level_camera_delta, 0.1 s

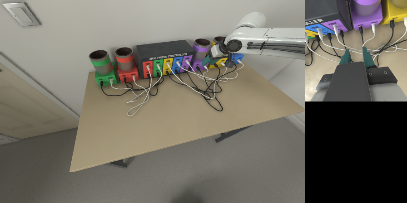R 317 344 521, -10 89 43, 97 0 23, 40. Base. Head -14 54. Camera 496, 0 81 58, 100 0 0

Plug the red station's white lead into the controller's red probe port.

R567502501502500501500 B500500500 E499500
